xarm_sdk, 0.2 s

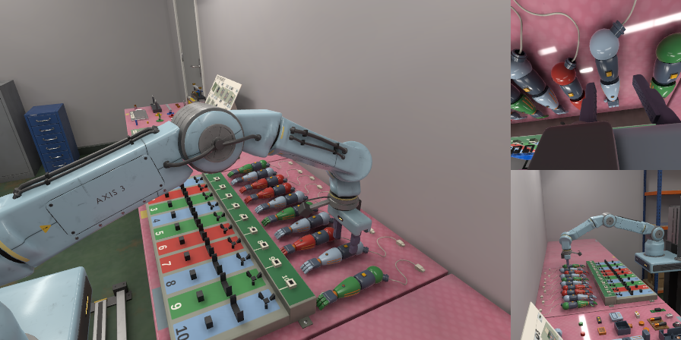R 749 71 31, 0 0 -100, 0 -100 0, 49. Base. Camera 347 -388 492, 34 83 -44, 92 -39 -3
arm.set_servo_cartesian([748.8, 70.9, 30.9, -179.8, 0.1, -0.2])
arm.set_gripper_position(575)
base.move(0.0, 0.0, 0.0)

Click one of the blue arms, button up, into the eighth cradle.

arm.set_servo_cartesian([749.9, 71.0, 30.7, -179.8, -0.1, -0.3])
